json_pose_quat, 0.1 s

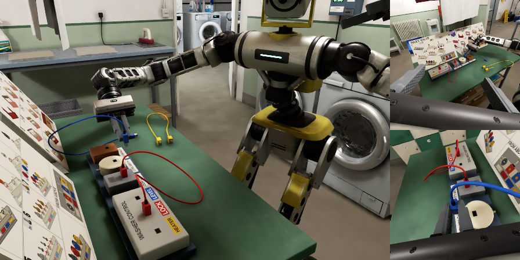R 538 -191 112, 22 78 -58, 96 -27 -1, 13. L 210 257 425, 68 -67 -31, -74 -61 -30, 110. Base. Camera 918 472 461, -64 -64 -41, -70 71 -1
{"right": {"position": [0.538, -0.191, 0.112], "rotation": [0.276, -0.711, -0.535, -0.362], "gripper": 0.013}, "left": {"position": [0.210, 0.257, 0.425], "rotation": [0.134, 0.691, -0.422, 0.571], "gripper": 0.110}, "base": [0.000, 0.000, 0.000]}

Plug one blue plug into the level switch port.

{"right": {"position": [0.542, -0.191, 0.100], "rotation": [0.273, -0.711, -0.538, -0.363], "gripper": 0.000}}
